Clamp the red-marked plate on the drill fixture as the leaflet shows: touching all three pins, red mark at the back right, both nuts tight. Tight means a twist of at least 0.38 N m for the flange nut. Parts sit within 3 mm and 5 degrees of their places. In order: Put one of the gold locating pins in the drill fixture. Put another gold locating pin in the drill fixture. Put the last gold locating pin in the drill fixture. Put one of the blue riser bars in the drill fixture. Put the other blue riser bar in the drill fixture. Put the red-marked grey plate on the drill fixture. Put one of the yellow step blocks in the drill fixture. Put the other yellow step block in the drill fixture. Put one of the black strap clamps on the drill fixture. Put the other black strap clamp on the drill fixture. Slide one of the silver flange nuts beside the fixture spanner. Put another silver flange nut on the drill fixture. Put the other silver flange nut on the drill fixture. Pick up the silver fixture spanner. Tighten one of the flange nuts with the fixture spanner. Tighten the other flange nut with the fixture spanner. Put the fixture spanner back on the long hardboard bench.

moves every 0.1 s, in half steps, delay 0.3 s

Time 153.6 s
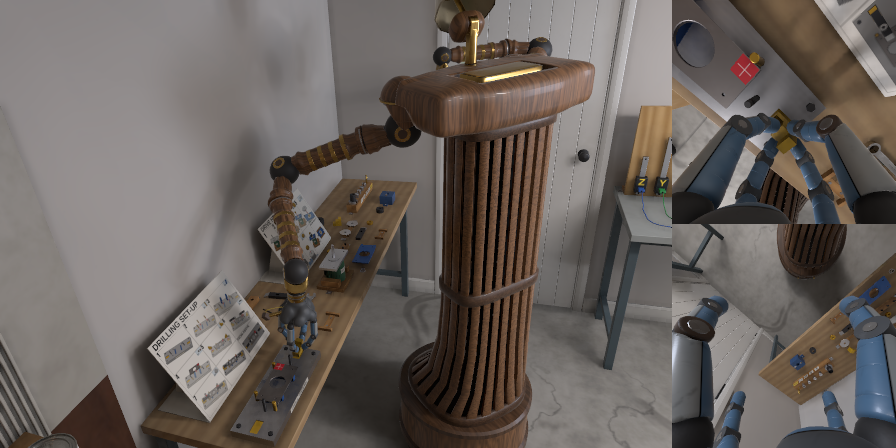C527 R607667814501600500406501533196t500390679i609500679m500609679r391500679e711599814 L442783583492599494406494532019t500520678i522501679m500481679r478501679e438660676

L500500500
L496502502501500502500
L498504501
L502506499
L504504498
L504500495
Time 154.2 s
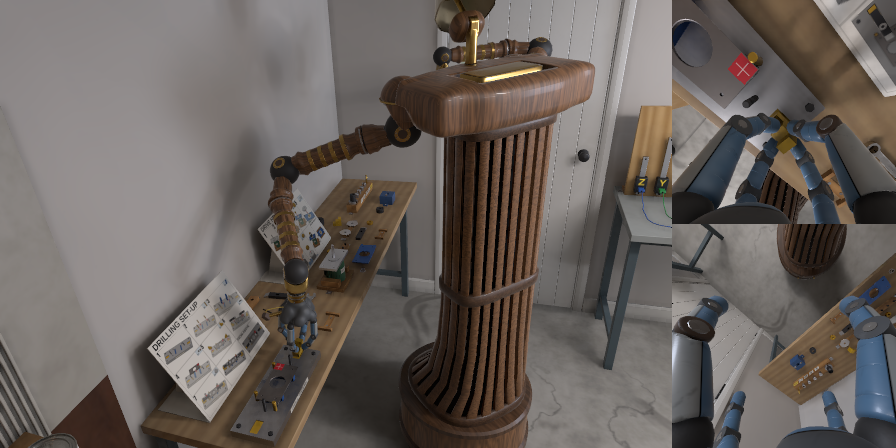C527 R607667814501600500406501533196t500390679i609500679m500609679r391500679e711599814 L441784583491599494406494532019t500520678i522501679m500481679r478501679e439661676

L506498495
L504498495499500498500
L503500496494500497500
L502500499491500496500t500489494m500518490r520498490
L502502504490500494500
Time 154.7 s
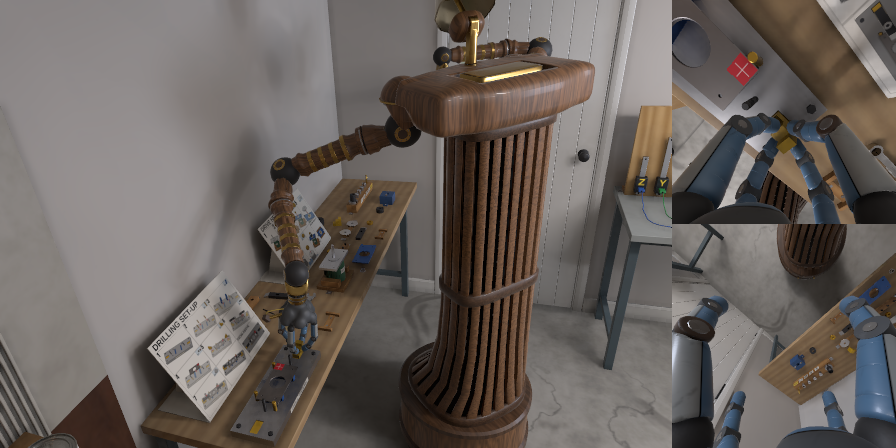C527 R607667814501600500406501533196t500390679i609500679m500609679r391500679e711599814 L442785583491599494406494532019t500520678i522501679m500481679r478501679e439662675

L502502504490500494500
L502504504494500497500
L501500502496500497500
L503498501
L503498501
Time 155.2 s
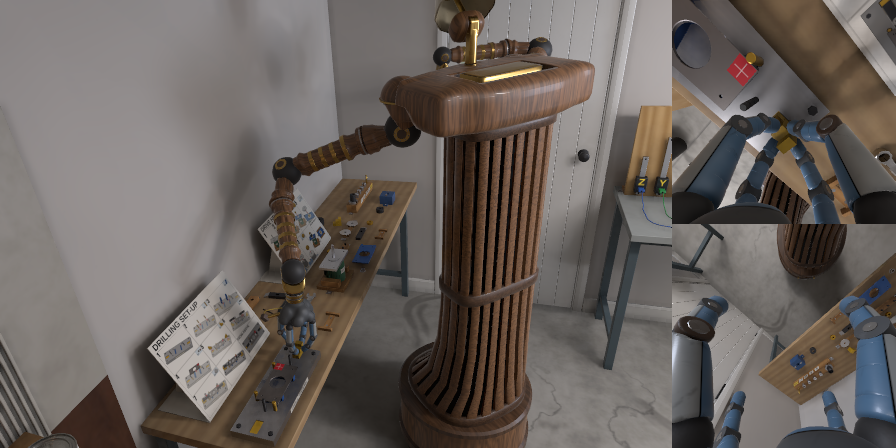C527 R607667814501600500406501533196t500390679i609500679m500609679r391500679e711599814 L441786583496599487405501533019t500520678i522501679m500481679r478501680e440664682

hold
hold
Lt500491495i485499492m500514493r515498492
Lt500497499i495500498m500505498r505499498
L504498498500498500500t500501500i501500500m500499500r499500500
Lt500501500r499500500
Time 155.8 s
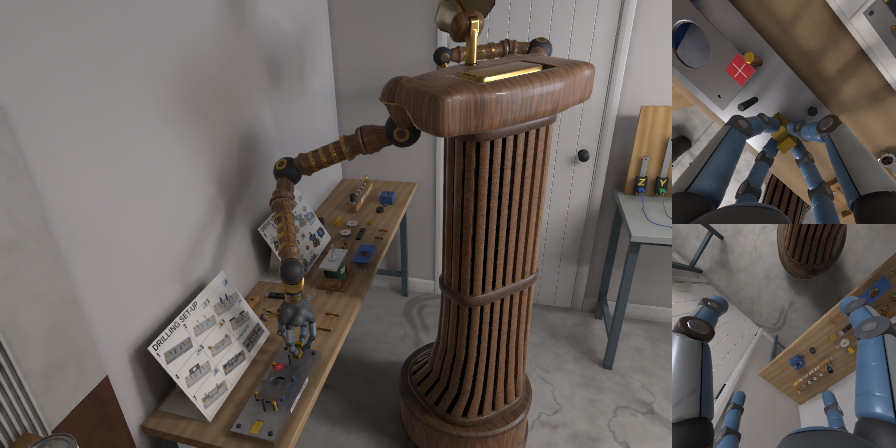C527 R607667814501600500406501533196t500390679i609500679m500609679r391500679e711599814 L441786583497599486405502533019t500520678i522501679m500481679r478500680e440664683

Lt500502499i502500499m500498499r498500499
Lt500502499i502500499m500498499r498500499
Lt500505500i505499500m500493500r495500500
Lt500507500i506499500m500492500r495499500
Lt500505501i504499500
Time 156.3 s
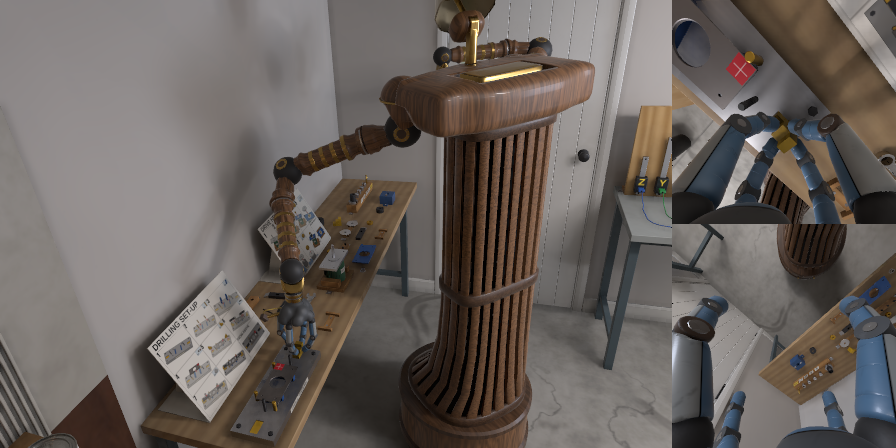C527 R607667814501600500406501533196t500390679i609500679m500609679r391500679e711599814 L441786583497599486405502532024t500523679i524501679m500479679r475501680e440664683

hold
L503494501t500502500i501500500m500497500r498500499
L503468501i501500500e493474508
L501440506500504500500e490458521
L503432537499518498500e498460553
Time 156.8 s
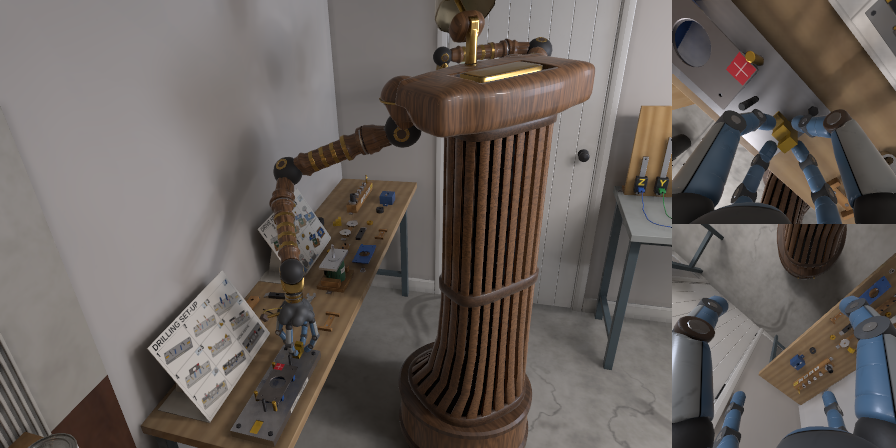C527 R607667814501600500406501533196t500390679i609500679m500609679r391500679e711599814 L441786583497599486405502532039t500529679i530500679m500471679r470500679e440664683

L505442570500534496500
L505460592499544494500
L505478601499550494500e534496609
L506486603501552493500e540498608
L506488603501550493500e548500606
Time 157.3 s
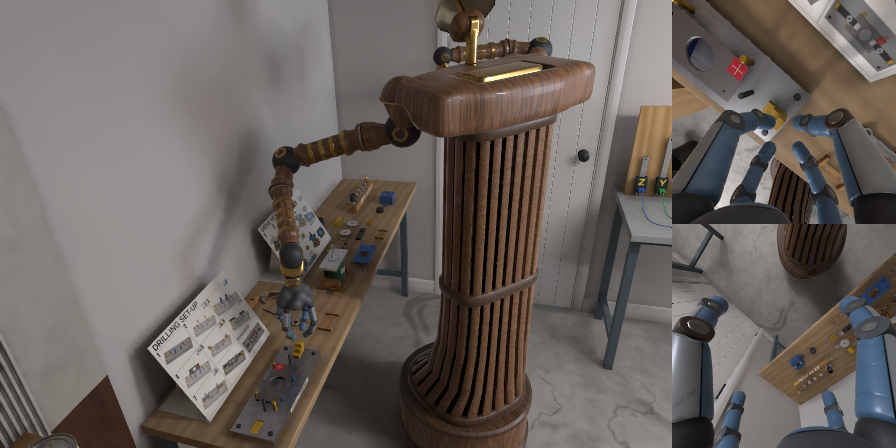C527 R607667814501600500406501533196t500390679i609500679m500609679r391500679e711599814 L441773592496599485411503545042t500531679i531500679m500469679r469500679e440656694

L506488603499550494500e555496607
L506486603499550494500
L505486601501550493500
L505488601501550493500
L505488601500550496500e578492590
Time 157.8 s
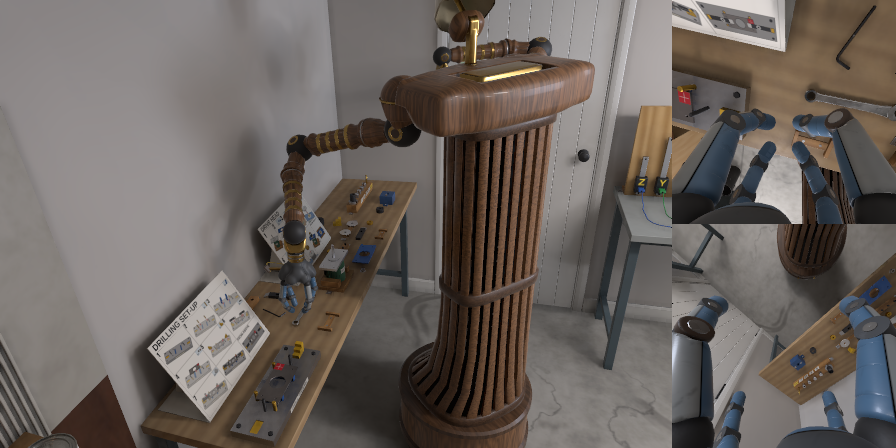C527 R607667814501600500406501533196t500390679i609500679m500609679r391500679e711599814 L442768620495599486442509581042t500531679i531500679m500469679r469500679e452656724

L506488603500550496500e582488584
L507488600499550494500e586488579
L505488601499550494500e590490573
L505488601499550494500e591486568
L503488602499550494500e592484560
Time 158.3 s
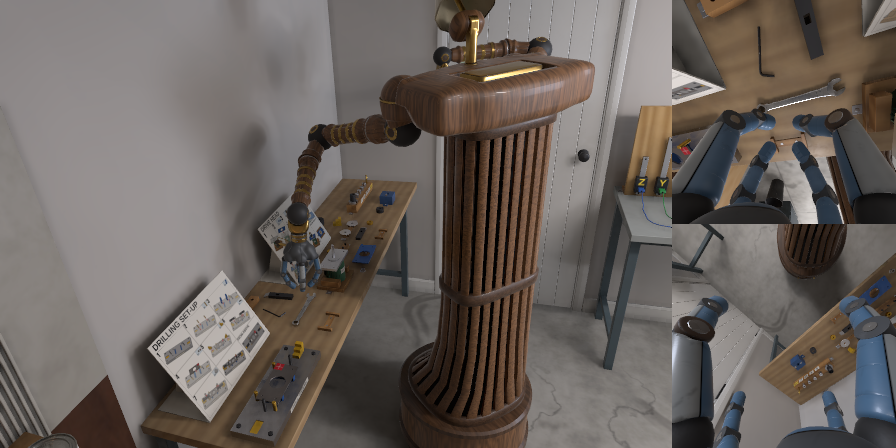C527 R607667814501600500406501533196t500390679i609500679m500609679r391500679e711599814 L443765653494599487493512599042t500531679i531500679m500469679r469500679e478654754

L503488602500550496500e593484553
L502488600498550496500e592482547
L502488600497550495500
L505488601497550495500
L505488601498550496500
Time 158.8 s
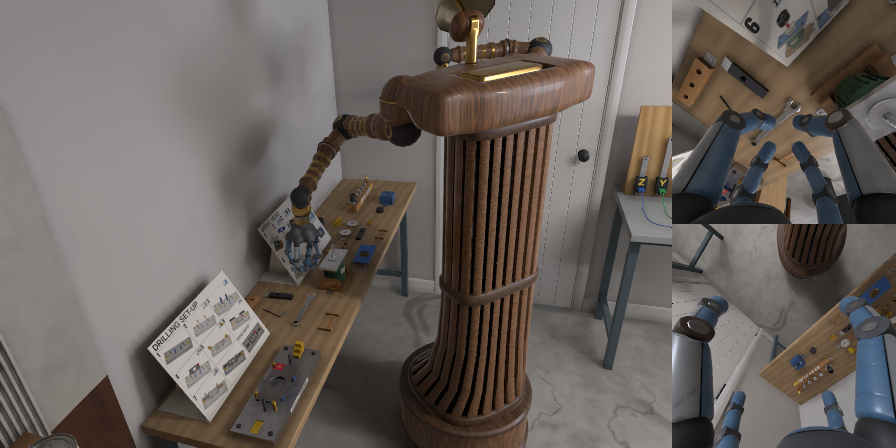C527 R607667814501600500406501533196t500390679i609500679m500609679r391500679e711599814 L444761682493599488541514590042t500531679i531500679m500469679r469500679e503650770

L509492599498550496500e581488521
L515498598497550495500e578492516
L517502597497550495500e579496513
L523506596498550496500e579500509
L527508596498550496500e577502505
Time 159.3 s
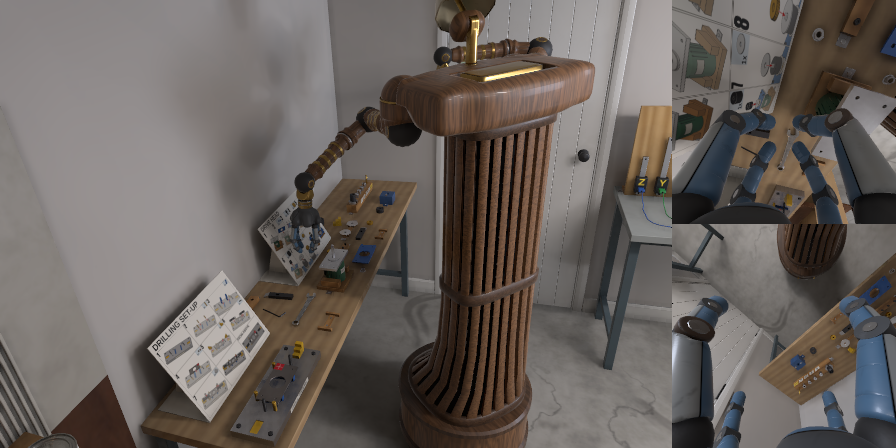C527 R607667814500600500406501533196t500390679i609500679m500609679r391500679e711599813 L445758711491599489580514559042t500531679i531500679m500469679r469500679e528647778

L529510595497550495500e572508501
L529512595497550495500e567506499
L529512595498550496500e563506496
L530512597496550497500e558506495
L530510597496550497500
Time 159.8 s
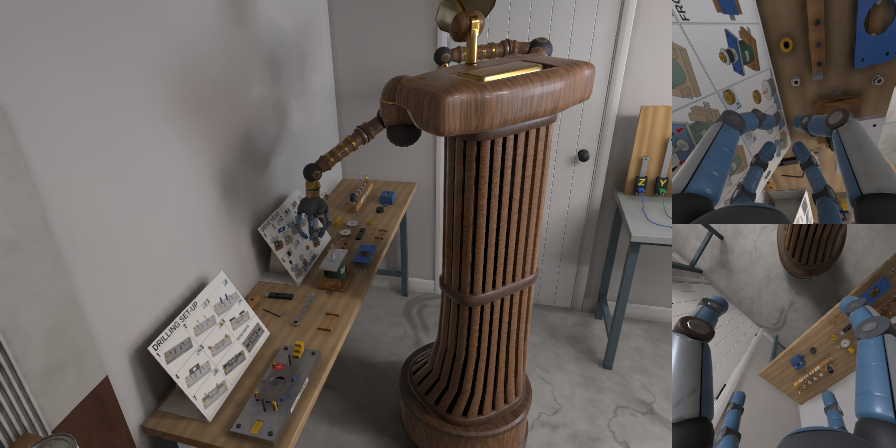C527 R607667814500600500406500533196t500390679i609500679m500609679r391500679e711599813 L452760736491599490598511518042t500531679i531500679m500469679r469500679e546648779

L529510595498550496500
L529510595497550495500
L531512594495550496500e532510492
L529512595496550497500e528510492
L529510595496550497500e517514494
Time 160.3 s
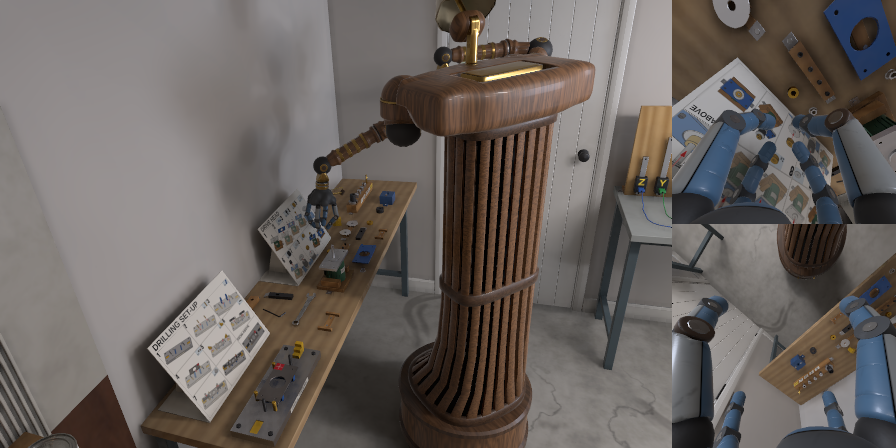C527 R607667814500600500406500533196t500390679i609500679m500609679r391500679e711599813 L460763764489599491595508470042t500531679i531500679m500469679r469500679e562650778

L530510597496552497500e511516494
L530510597496550497500e504516495
L531510594496550497500e498518496
L531510594496550497500e495514498
L529510595496550497500
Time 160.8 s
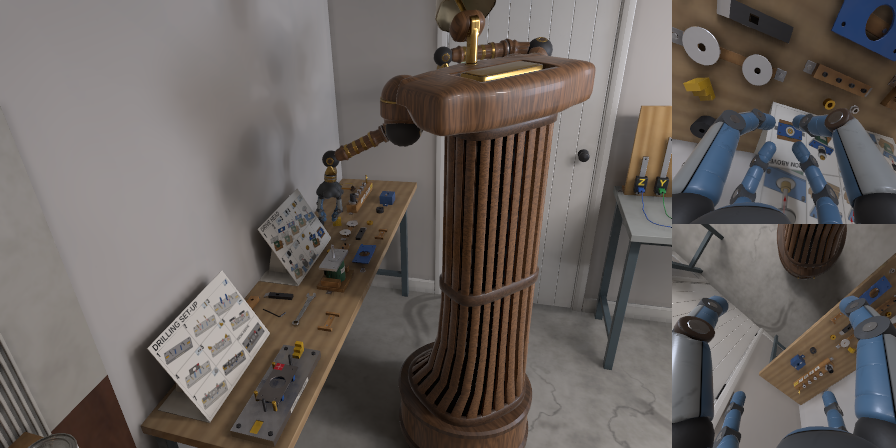C527 R607667814500600500406500533196t500390679i609500679m500609679r391500679e711599814 L468767792488599491569502428042t500531679i531500679m500469679r469500679e569653776

L528508594496550497500
L526508581498544496500
L521506566499534498500
L511504535500518500500
L501500506502506499500
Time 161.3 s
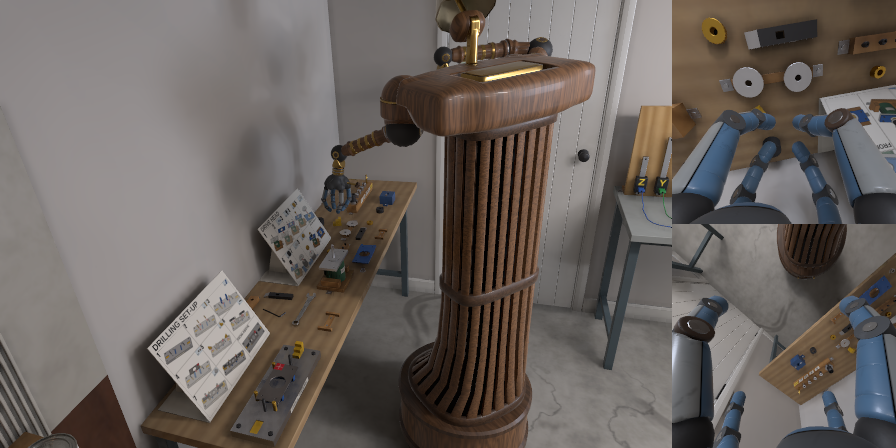C527 R607667814500600500406500533196t500390679i609500679m500609679r391500679e711599813 L477770819486599491527495404042t500531679i531500679m500469679r469500679e568658775

hold
hold
hold
hold
hold
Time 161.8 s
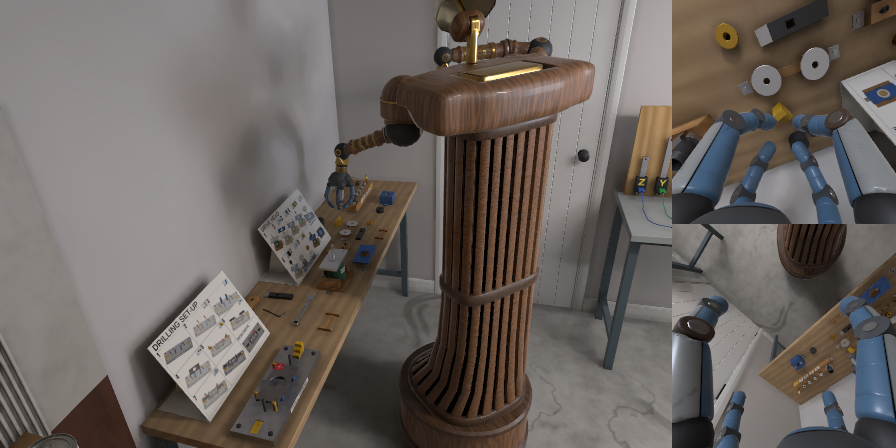C527 R607667814500600500406500533196t500390679i609500679m500609679r391500679e711599813 L479771829486599493510494401042t500531679i531500679m500469679r469500679e565660775

L497498495
hold
hold
hold
L495522496505502502500e490510498
L490544494512506501500e486516498
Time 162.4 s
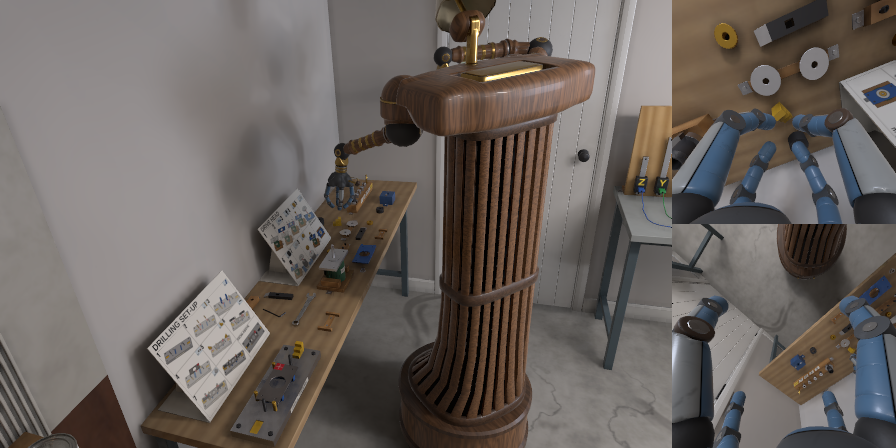C527 R607667814500600500406500533196t500390679i609500679m500609679r391500679e711599813 L479771828486599493510494401042t500531679i531500679m500469679r469500679e566659775

L487560493515508499500
L489566492514508502500
L495558494510506502500
L498544496
L498532496e479520495
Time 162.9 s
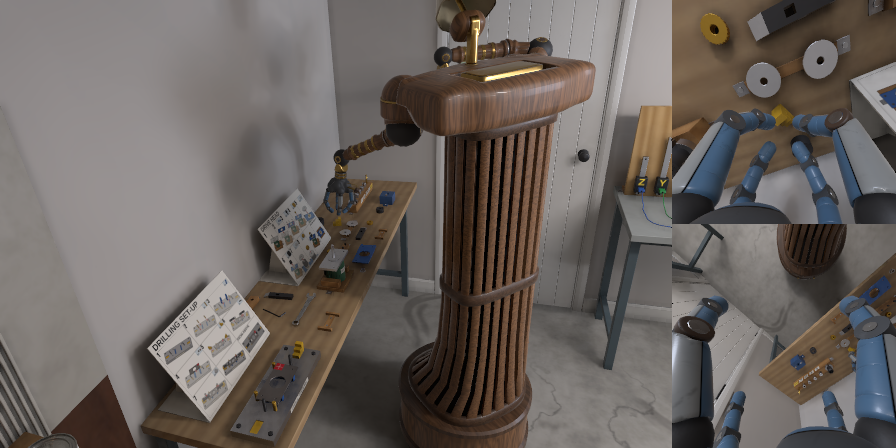C527 R607667814500600500406500533196t500390679i609500679m500609679r391500679e711599814 L477780828486599500507501400042t500531679i531500679m500469679r469500679e564662774

L500524496
L501510497
hold
L499498498502500499500
hold
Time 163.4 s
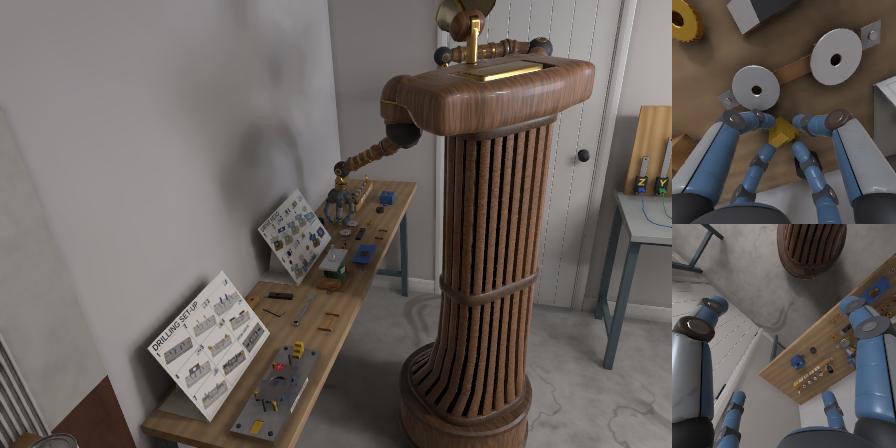C527 R607667814500600500406500533196t500390679i609500679m500609679r391500679e711599813 L477792828485599504504505400042t500531679i531500679m500469679r469500679e561669772

Lt500498500i497500500m500503500r502500500
Lt500496500i495500500m500505500r504500500
Lt500496500i495500500m500505500r504500500
Lt500496500i494500500m500505500r504500500
Lt500496500i494500500m500505500r499500500
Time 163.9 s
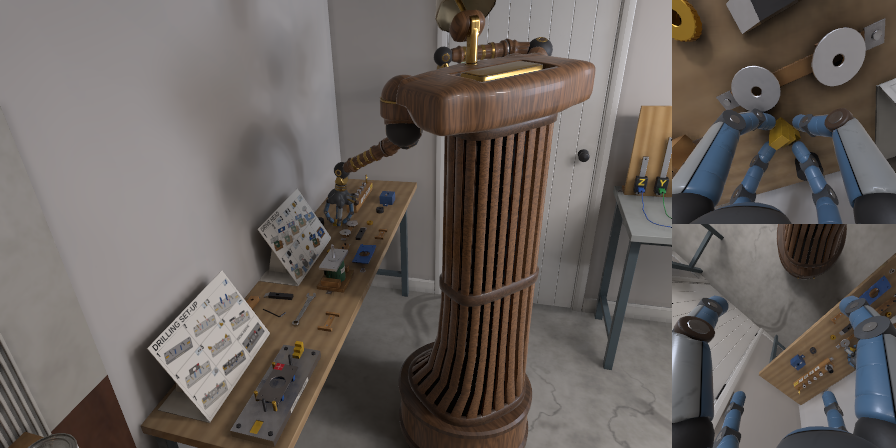C527 R607667814500600500406500533196t500390679i609500679m500609679r391500679e711599814 L477792828485599505504506400041t500530679i530500679m500469679r469500679e561670772

Lt500496501i499500500m500505500
Lt500496500i500500499m500506500
Lt500495500m500506500
Lt500494500m500501499
Lt500497500
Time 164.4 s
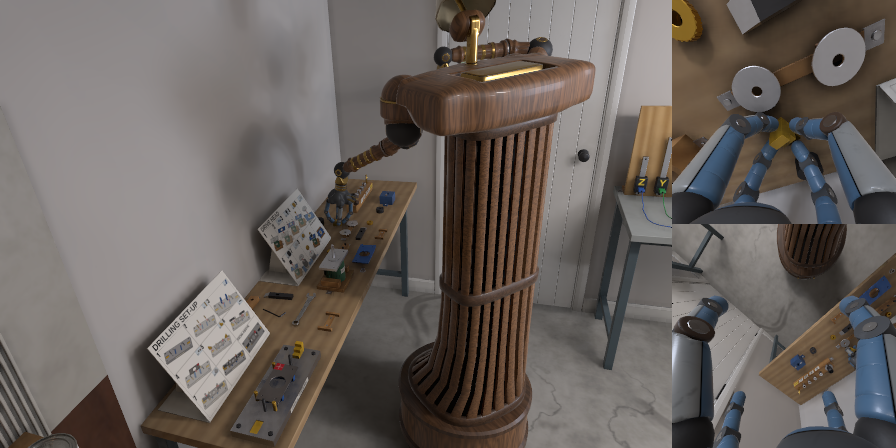C527 R607667814500600500406500533196t500390679i609500679m500609679r391500679e711599814 L477792828485599505504506400027t500523679i525500680m500477679r470500679e561670772

Lt500496497i492500497m500509495r507500497
Lt500493495i486500493m500518492r514500494
Lt500489493i481500490m500523489r519500491
Lt500491495i485499493m500518491r516499493
Lt500490494m502516491r507500496
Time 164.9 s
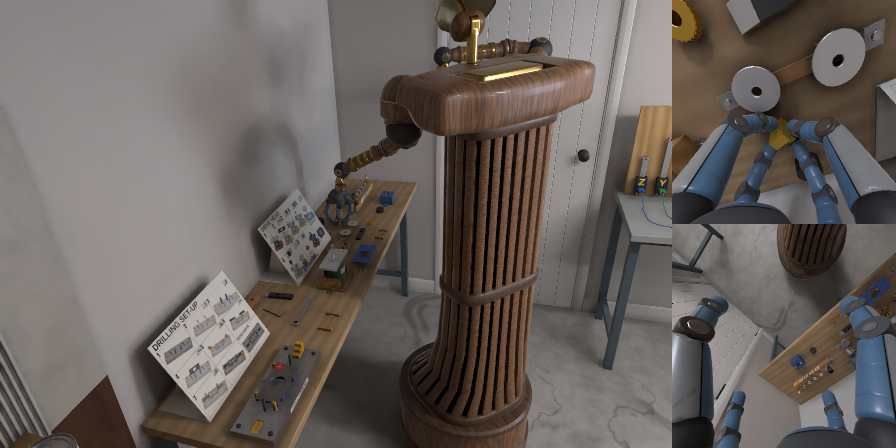C527 R607667814500600500406500533196t500390679i609500679m500609679r391500679e711599814 L477792828485599505504506400022t500519679i525500679m500478679r470500679e561670772

Lm502517491
Li486499493r508500496
hold
Lt500489494m503518490
Li485499492r509499496
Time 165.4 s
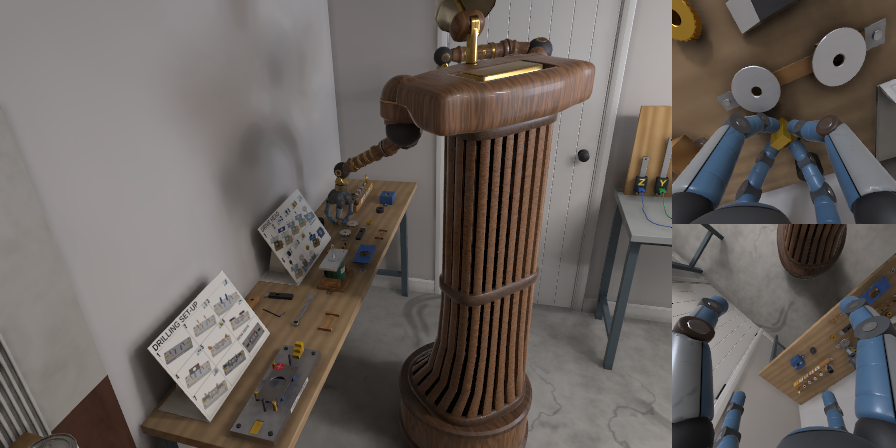C527 R607667814500600500406500533196t500390679i609500679m500609679r391500679e711599814 L477792828485599505504506400019t500520678i522501678m499481679r477501676e561670772

hold
L501496497t500488494
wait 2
L498496496i484498492m504519490r509500496
L498488496
L498474496
L500456491500496500500
L496436479502492499500e519462510
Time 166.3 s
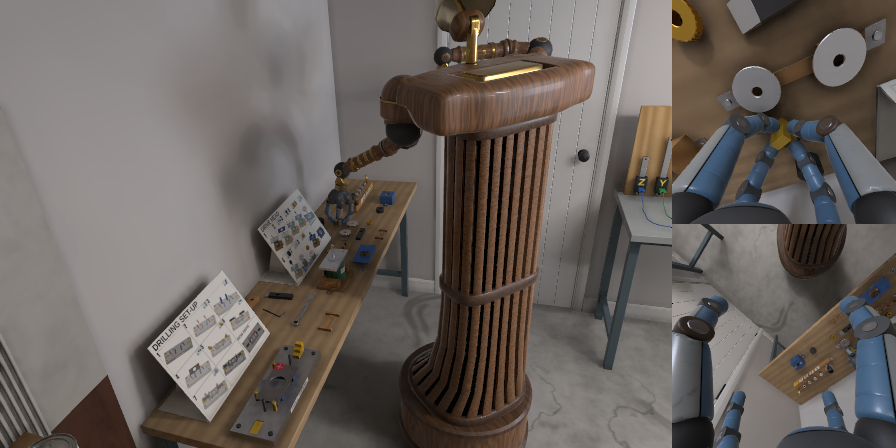C527 R607667814500600500406500533196t500390679i609500679m500609679r391500679e711599813 L477792828485599505504506400019t500519678i522501678m499481679r477500676e561670772

L491430457502482499500e523450513
L486436429503468496500
L478446410504460495500
L477454404504458495500e506462508
L479460403504456495500e502462508
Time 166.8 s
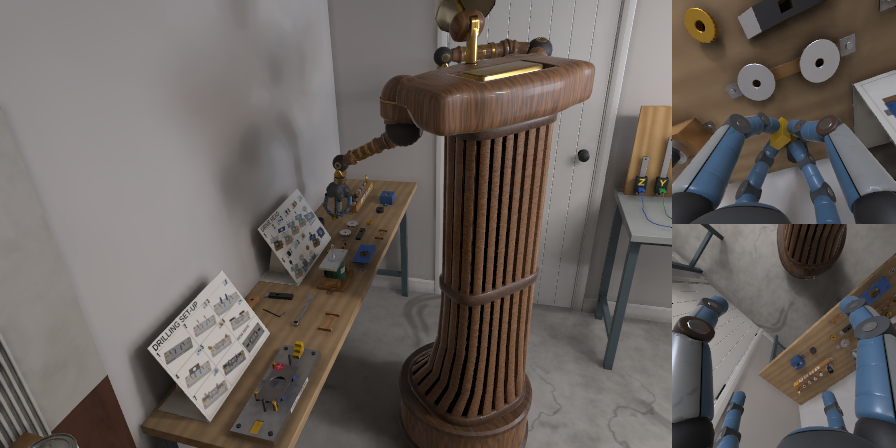C527 R607667814500600500406500533196t500390679i609500679m500609679r391500679e711599813 L476780823485599505512507401019t500519678i522501678m499480679r477500676e567660774

L476460402503456496500t500488493i484498491m505519489r509501496e493466508
L478460401502456495500e487468509
L478460401502456495500e482468509
L478464401503456496500e478470509
L476468402503456496500e469474509
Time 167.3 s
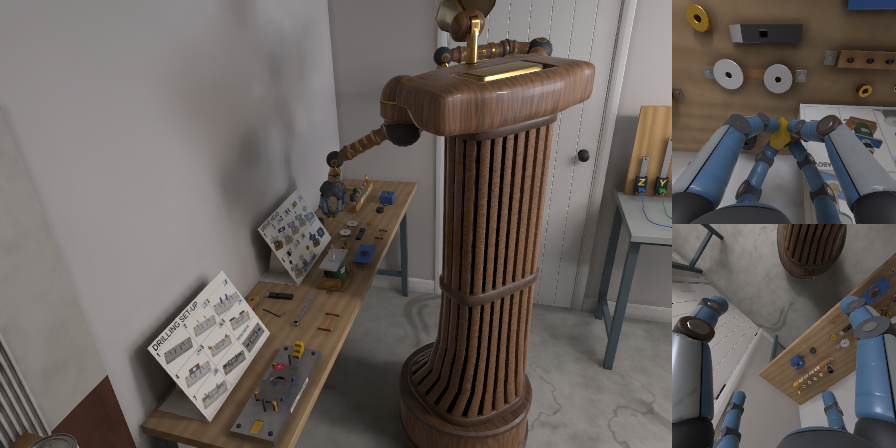C527 R607667814500600500406500533196t500390679i609500679m500609679r391500679e711599814 L470766795487599505553511416019t500519678i523501678m499480679r477500676e570646777

L476478397502456495500e460482510
L476486397503456496500e457486509
L477492395503456496500e450492508
L478494397503456496500e440496506
L478498397503456496500e435500504
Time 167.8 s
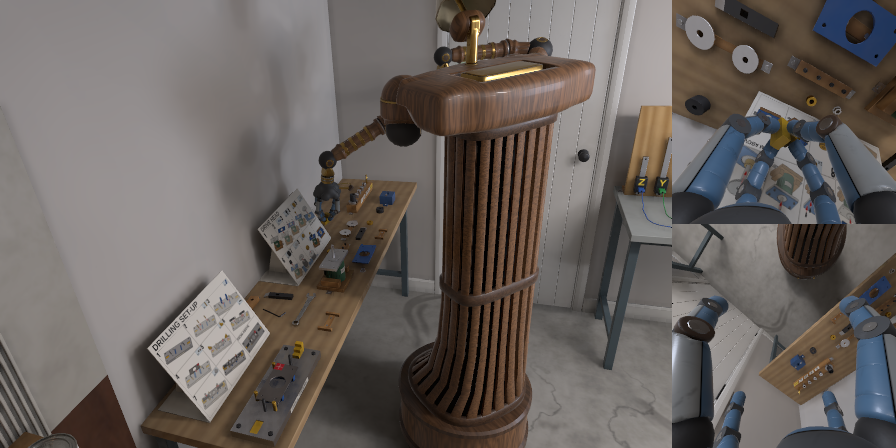C527 R607667814500600500406500533196t500390679i609500679m500609679r391500679e711599813 L464758768490599504584511446019t500519678i522501678m500480679r477500676e562640779

L478500397503456496500e429502503
L477498395503456496500e426506500
L477498395502458495500i483497491m506519489r508502496e418506498
L475498396502458495500e409504493
L477498395501456497500e408506487
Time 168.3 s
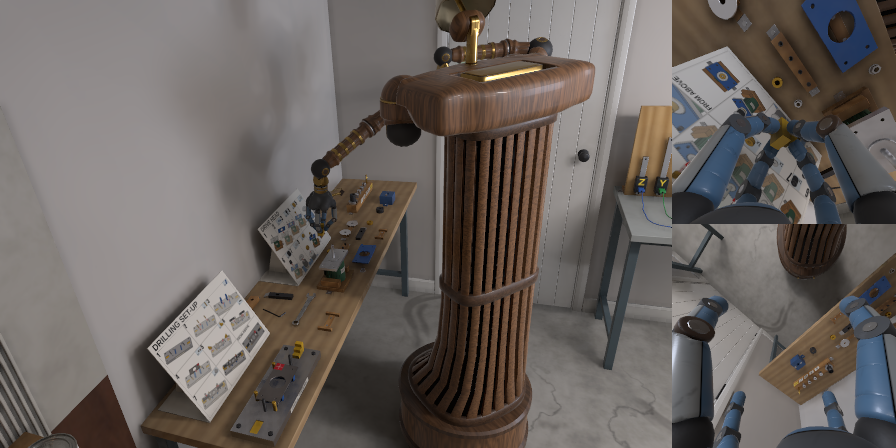C527 R607667814500600500406500533196t500390679i609500679m500609679r391500679e711599813 L459757742491600503598509483019t500519678i522501678m500480679r477500676e548639781

L478498397501456497500e408508483
L478498397501456497500e402508476
L477498395501456497500e399508471
L477498395501458497500e398508465
L477498395501458497500
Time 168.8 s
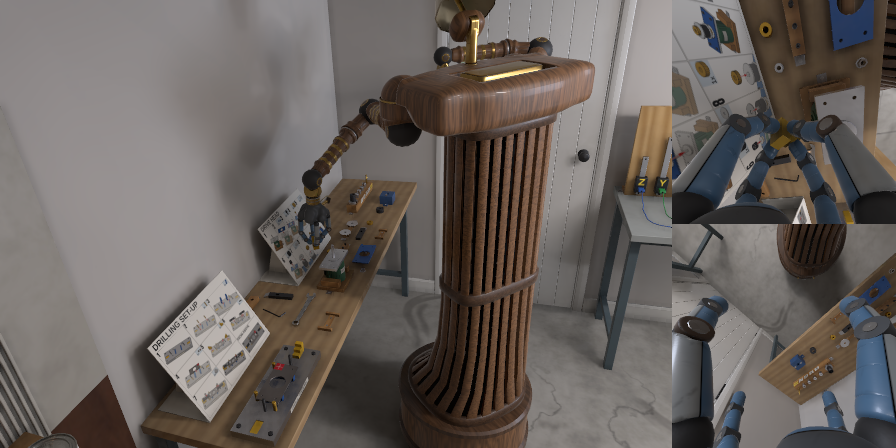C527 R607667814500600500406500533196t500390679i609500679m500609679r391500679e711599813 L452757711494600502596505529019t500519678i522501678m500480679r477501676e517641776

L478498397501456497500
L478498397501456497500
L478500397499456498500e405508439
L478502397499456498500t501488493i483497490r507502496e407504433
L479502398501458497500e412504431
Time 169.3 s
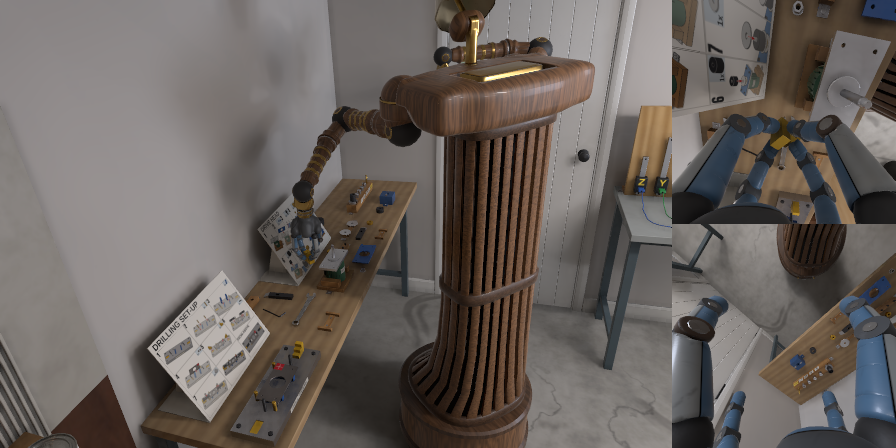C527 R607667814500600500406500533196t500390679i609500679m500609679r391500679e711599813 L446757682496600502575502566019t500519678i522501678m500481679r477501676e488645763

L480502396499458498500e418506425
L478504397499456498500
L479506398500456500500
L481506397500456500500
L481506397499456498500e440506410
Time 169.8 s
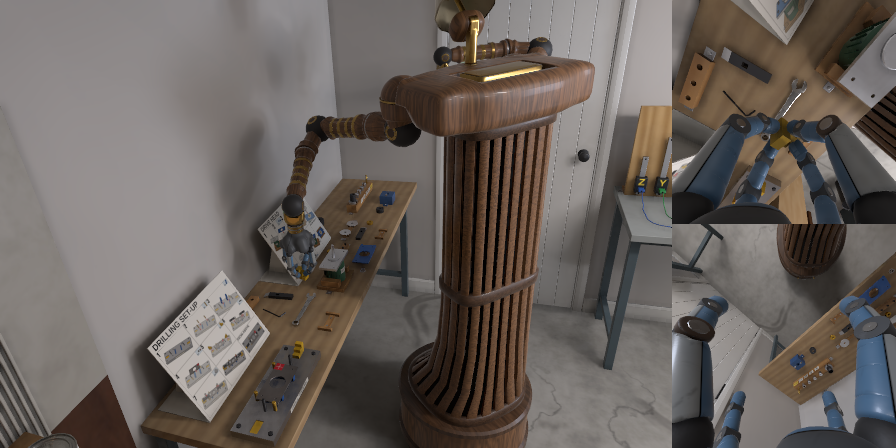C527 R607667814500600500406500533196t500390679i609500679m500609679r391500679e711599813 L440759653498600501541500591019t500519678i522501678m500481679r477501676e462647741

L480506400499458498500e446504409
L481504406497460499500t501488493i482497490r506502497e456500419
L485504418497466499500
L491500444498476501500
L500498478
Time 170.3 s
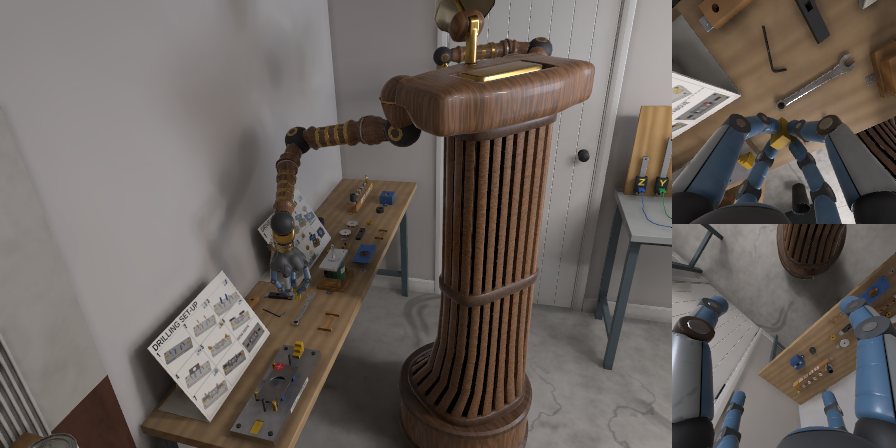C527 R607667814500600500406500533196t500390679i609500679m500609679r391500679e711599813 L435761628500600501504499600019t500519678i522501678m500481679r477501676e448649720

hold
hold
L503496501
hold
hold
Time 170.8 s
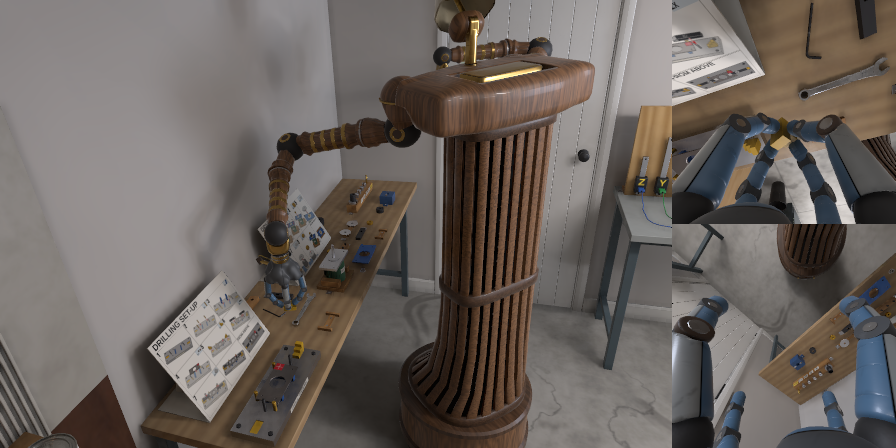C527 R607667814501600500406501533196t500390679i609500679m500609679r391500679e711599813 L432763615500600500485500599019t500519678i522501678m500481679r477501676e443649709

L504498498
hold
hold
hold
B497502500
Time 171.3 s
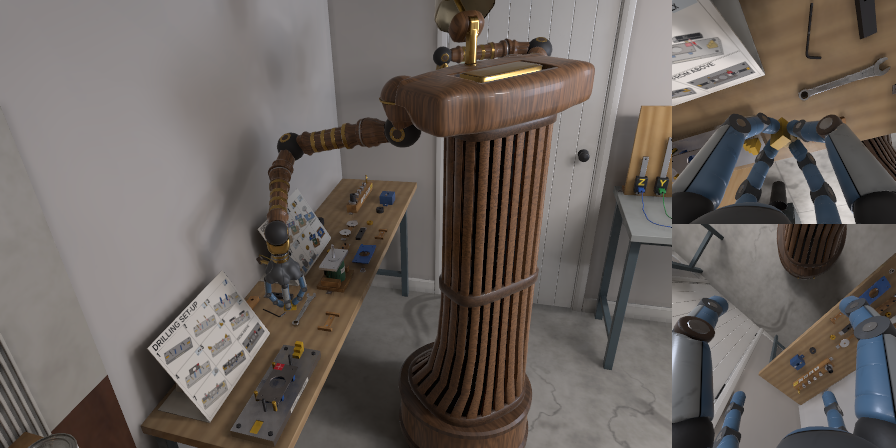C527 R606667814501600500406501533196t500390679i609500679m500609679r391500679e711599814 L432763615500600500485500599019t500519678i522501678m500481679r477501676e443650709

B487507500
Lt501488494m507519489r505501498 B474515499
B463522499
B456526499
B452527500
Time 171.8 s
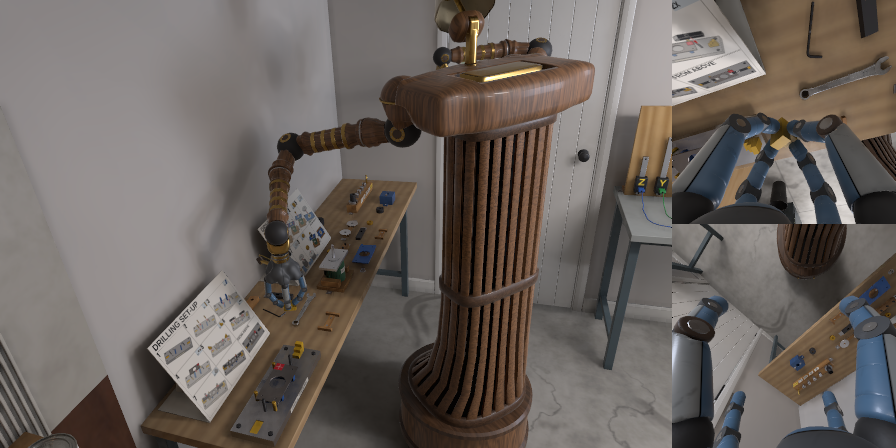C527 R606668813501600499406501533196t500390679i609500679m500609679r391500679e711599811 L432762614500600499486501599019t500519678i522501678m500481679r477501676e443650706

L500500500502500499500 B453527500
B459524500
B469518499
B482511499
hold
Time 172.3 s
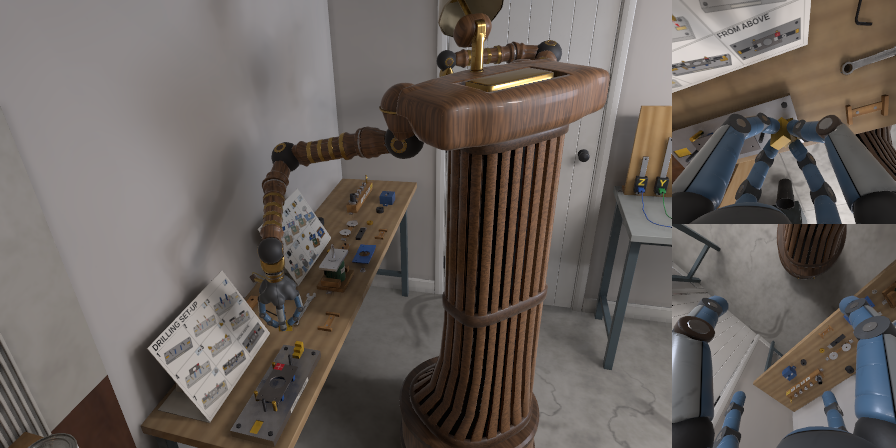C527 R604666779501600500406500533196t500390679i609500679m500609679r391500679e708599778 L430763582500600501486500599019t500519678i522501678m500481679r477501677e440650674

L503494505
hold
hold
hold
Lt501488493
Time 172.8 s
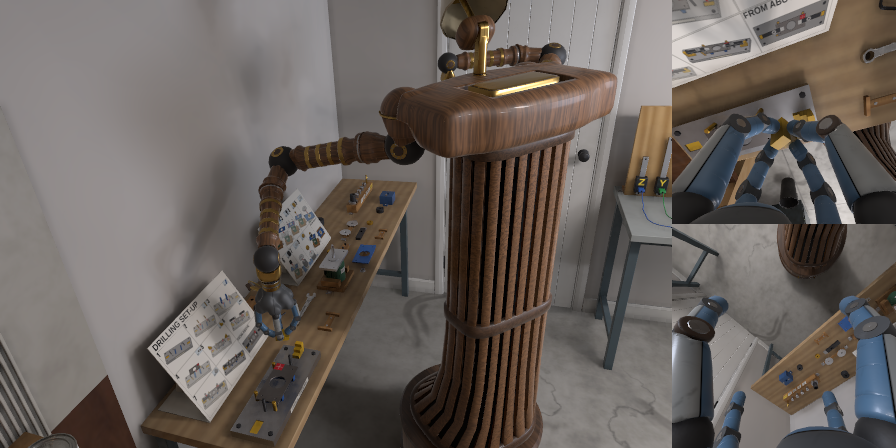C527 R604667774500600500406500533196t500390679i609500679m500609679r391500679e708600773 L429762576500600500486500599019t500519678i522501678m500481679r477501677e440649670

hold
hold
hold
hold
L497496472500488500500
